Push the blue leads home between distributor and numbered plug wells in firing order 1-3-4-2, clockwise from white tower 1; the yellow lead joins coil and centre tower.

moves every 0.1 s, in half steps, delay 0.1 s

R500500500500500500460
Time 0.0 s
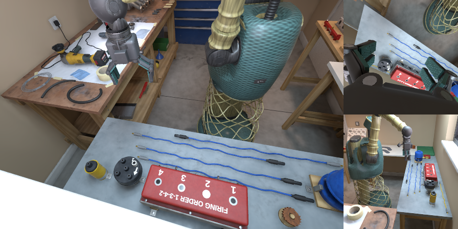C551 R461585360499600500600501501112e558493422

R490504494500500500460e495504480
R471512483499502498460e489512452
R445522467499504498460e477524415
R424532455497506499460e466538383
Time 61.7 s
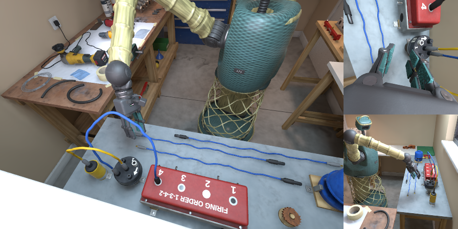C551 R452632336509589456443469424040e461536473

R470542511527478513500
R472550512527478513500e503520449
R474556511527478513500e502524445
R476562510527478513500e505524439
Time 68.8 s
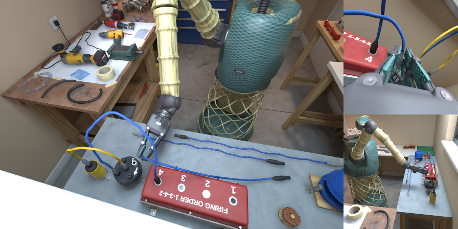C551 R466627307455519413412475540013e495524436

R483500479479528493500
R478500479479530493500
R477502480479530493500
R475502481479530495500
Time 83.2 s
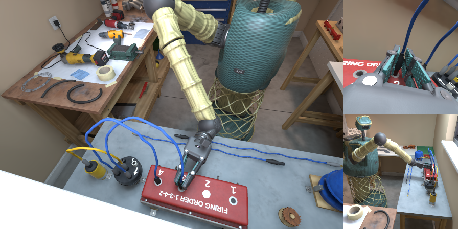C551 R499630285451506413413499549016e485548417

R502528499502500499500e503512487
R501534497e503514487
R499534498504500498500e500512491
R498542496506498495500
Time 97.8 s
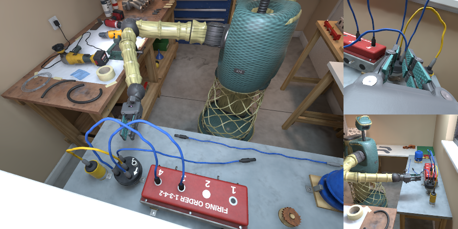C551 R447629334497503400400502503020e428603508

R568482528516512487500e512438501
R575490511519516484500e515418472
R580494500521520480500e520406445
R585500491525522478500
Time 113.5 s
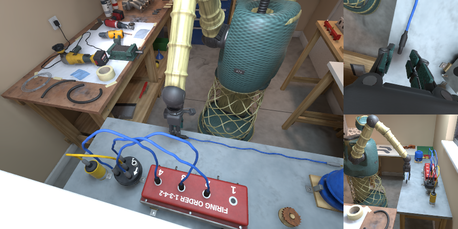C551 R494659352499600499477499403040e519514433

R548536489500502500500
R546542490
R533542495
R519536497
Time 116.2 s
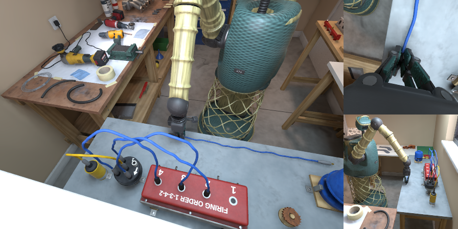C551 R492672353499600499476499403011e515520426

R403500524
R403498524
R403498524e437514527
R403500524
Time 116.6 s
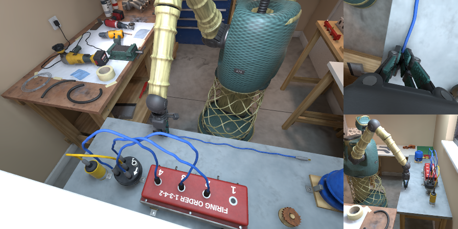C551 R474671358499600499476499403011e506522430

R402500523500500500500
R404500523
R422500519
R446500514501500502517
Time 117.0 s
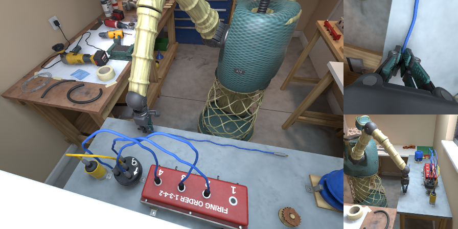C551 R452672363500600499476499403011e492526436

R474498506
hold
hold
hold
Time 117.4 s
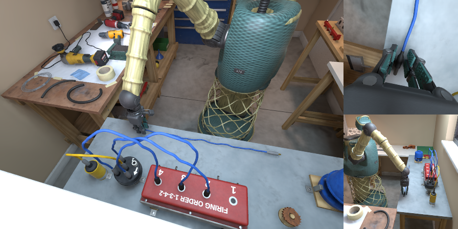C551 R447671364499600500476500403028e488527438

hold
R500480500
R500454500e508480525
R502426499e514468538
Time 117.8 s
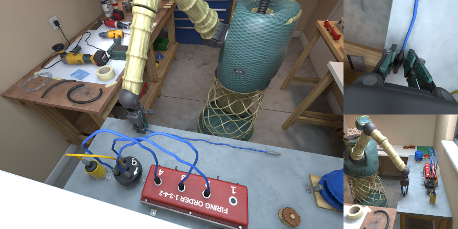C551 R447669364499600500476500403028e489527438

R503408501e522460543
R502400499
R502400499
R500400500
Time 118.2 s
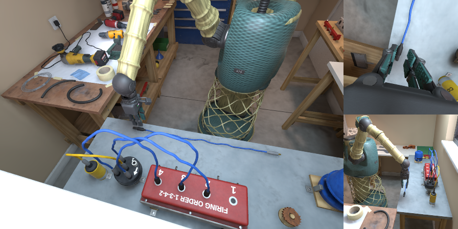C551 R447649364499600500476499403028e493519447

R499400498e522470538
R499400494e518474536
R497402490
R496404484
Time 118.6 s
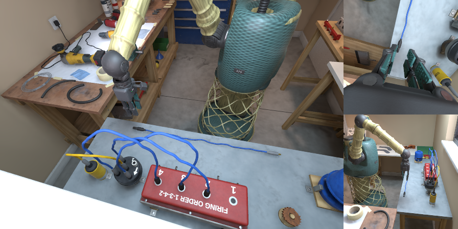C551 R447627364499600500476499403028e499512455

R495404476
R492408466
R490412462e505500493
R493430468
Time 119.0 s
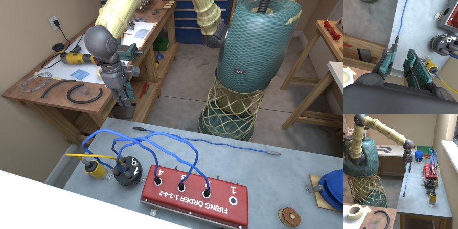C551 R446606358499600500476500403028e503509457

R495450476
R497474486
hold
hold
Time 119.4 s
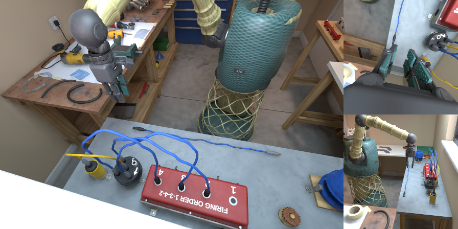C551 R445597354499600500476500403028e504509455

hold
hold
R503500496497500499500
R510502488495502498500
R521504476492504497500
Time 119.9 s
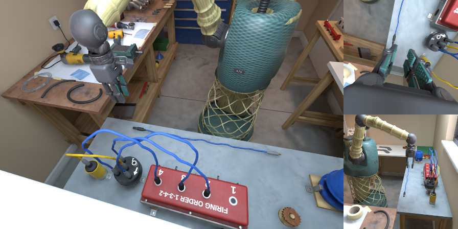C551 R445597353499600499476499403028e503509455

R534506461488504495500
R546508448485506492500
R558508437481508489500e496504496
R569506427478510487500e494506496
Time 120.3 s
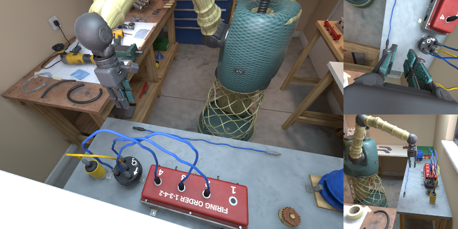C551 R452598345503600491472492404028e504510454

R582502418474514484500e496504496
R594498410470516479500e497504495
R604492405468518476500e496504493
R614486402468522471500e496506493
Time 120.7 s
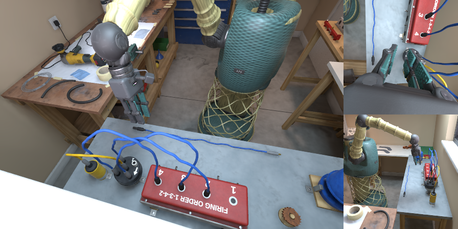C551 R469599328513595472462479410028e504511452

R622478400468526467500e496506491
R629470404470528462500e494508492
R633462408471532456500e493508490
R633454413471536452500
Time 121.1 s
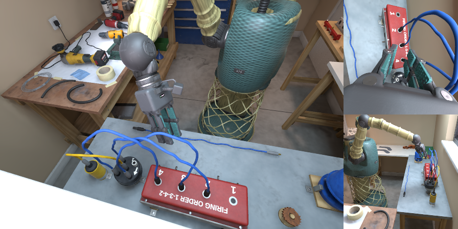C551 R495595307526582448440472425028e504512449

R630448421474538448500
R629444431478538444500
R625440442484540441500
R622432452486542440500
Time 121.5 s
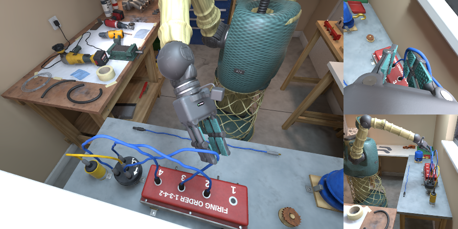C551 R524587287535557426412493454030e506514444

R626414466486542440500
R515488512500498504500 B500500500
R506486526496482520497
R539466520
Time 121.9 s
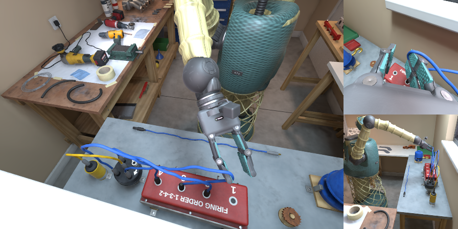C551 R526590281528554421404514476031e513511443

hold
R519468497
R521478483
R527474491491492500507
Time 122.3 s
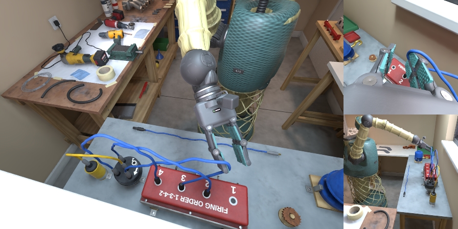C551 R528589285529554421404512474036e511512442

hold
hold
R529470495490496498500
R539466489490502494500
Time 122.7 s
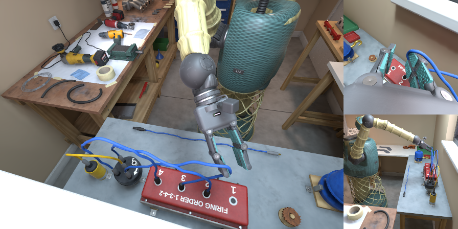C551 R529589284529554421404513473036e511513441

R548462489489506488500
R558460486488510481500
R570456483487514475500
R580452482487516471500
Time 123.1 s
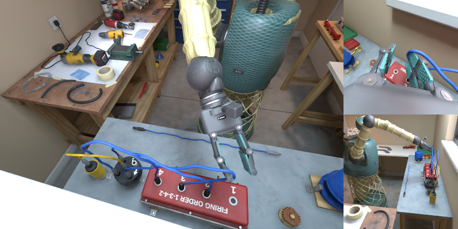C551 R532590281526551418404522483038e512513440

R592448483487520466500
R516492505499500503510 B500500500
R505490511498486514500
R529478504494486505503
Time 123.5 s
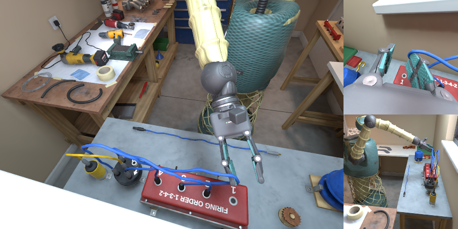C551 R532591280517551416405532500036e519511438

hold
hold
R526474503491494500500
hold
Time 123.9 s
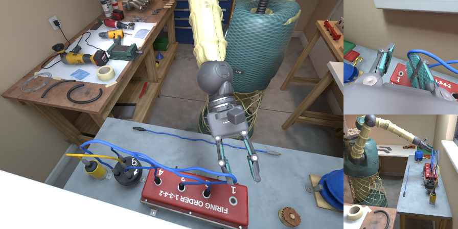C551 R534591280519551416406533498043e518512438

hold
hold
R519476506493496504490
R510474515493500504500
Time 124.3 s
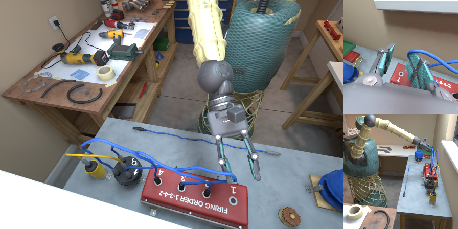C551 R534592280519550415406533499040e515512439

R500468527491502504500
R494468537490506507500
R490470543488508508500
R489472550489510510500e445500555
